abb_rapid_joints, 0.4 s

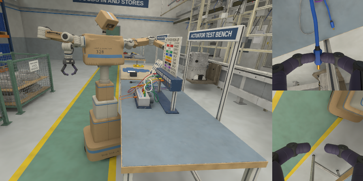R joints 113 61 -110 127 -84 9 48, 297 -360 241, -1 0 -100, -29 96 0, 22, tips 0 -20 130, 0 19 131. L joints 35 104 -58 78 -52 6 32, 233 761 215, 23 25 -94, -75 67 0, 7, tips 0 13 130, 0 -11 131. Torso joints 597. Base. Camera 1651 -385 550, -85 41 -32, 42 91 5
T_ROB_R: MoveAbsJ [112.5,60.9,-109.8,127.0,-83.7,8.7,47.6], vmax, fine, tool0;
T_ROB_R: g_MoveTo 22.4;
T_ROB_R: Set_thumb [0.0,-19.9,130.1];
T_ROB_R: Set_index [0.0,19.1,130.6];
T_ROB_L: MoveAbsJ [34.9,104.4,-58.2,78.3,-52.3,6.0,32.2], vmax, fine, tool0;
T_ROB_L: g_MoveTo 7.1;
T_ROB_L: Set_thumb [0.0,12.6,129.8];
T_ROB_L: Set_index [0.0,-11.1,131.0];
Set_torso [597.3];
Set_base [0.0,0.0,0.0];

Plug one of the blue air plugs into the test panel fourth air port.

T_ROB_R: MoveAbsJ [112.5,60.9,-109.9,126.8,-83.7,8.7,47.5], vmax, fine, tool0;
T_ROB_R: g_MoveTo 22.2;
T_ROB_R: Set_thumb [0.0,-20.1,130.1];
T_ROB_R: Set_index [0.0,19.0,130.6];
T_ROB_L: MoveAbsJ [34.8,104.4,-58.1,78.4,-52.5,6.0,32.2], vmax, fine, tool0;
T_ROB_L: g_MoveTo 0.0;
T_ROB_L: Set_thumb [0.0,7.7,126.5];
T_ROB_L: Set_index [0.0,-2.1,126.0];
Set_base [45.9,-30.8,4.6];
